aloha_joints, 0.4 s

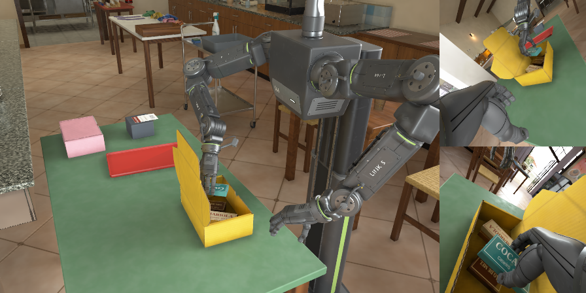R joints 70 29 -110 112 35 -40 42, 384 31 100, 1 0 -100, 43 90 0, 41, tips 13 9 105, 18 63 106, 3 63 105, -11 62 103, -23 59 92. L joints 7 110 -71 124 52 20 8, 276 370 152, 13 -11 -99, -74 64 -17, 52, tips 13 -7 105, 18 -72 105, 3 -72 105, -10 -73 102, -23 -75 92. Torso joints 814. Base. Camera 665 1037 796, -26 -85 -46, -96 29 0
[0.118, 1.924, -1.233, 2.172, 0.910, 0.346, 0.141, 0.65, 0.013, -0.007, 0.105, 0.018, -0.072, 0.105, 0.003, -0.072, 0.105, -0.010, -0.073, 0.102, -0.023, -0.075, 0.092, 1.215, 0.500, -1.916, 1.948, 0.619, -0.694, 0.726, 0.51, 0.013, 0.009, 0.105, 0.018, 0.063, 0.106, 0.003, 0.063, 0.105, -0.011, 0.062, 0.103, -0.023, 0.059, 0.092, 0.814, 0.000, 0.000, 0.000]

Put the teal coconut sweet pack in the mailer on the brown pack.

[0.118, 1.925, -1.234, 2.172, 0.910, 0.346, 0.140, 0.65, 0.013, -0.007, 0.104, 0.018, -0.072, 0.105, 0.003, -0.071, 0.105, -0.011, -0.072, 0.102, -0.023, -0.075, 0.092, 1.107, 0.462, -1.943, 1.807, 0.516, -0.606, 0.734, 0.32, 0.014, 0.016, 0.104, 0.018, 0.058, 0.105, 0.003, 0.061, 0.105, -0.011, 0.061, 0.102, -0.023, 0.058, 0.092, 0.813, 0.000, 0.000, 0.000]
